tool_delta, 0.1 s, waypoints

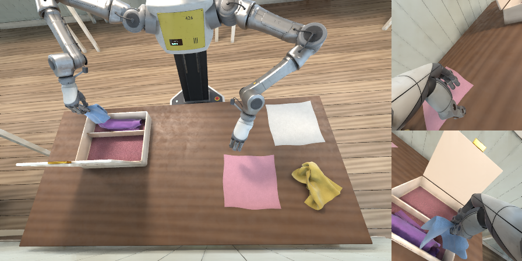R -620 775 523, 0 100 0, 2 0 -100, 0, tips 16 39 136, 25 54 136, 8 56 137, -11 52 132. L 122 897 378, 0 100 0, 41 0 91, 53, tips 13 -16 134, 25 -85 135, 7 -85 136, -11 -86 131. Base. Camera 999, -8 89 44, 100 9 0

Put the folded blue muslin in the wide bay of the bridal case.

R500517515500500500500t503528490i496486494m498489495r500500500 L499500500500500500499t500500500i500501500m500500500r500500500 B500500500
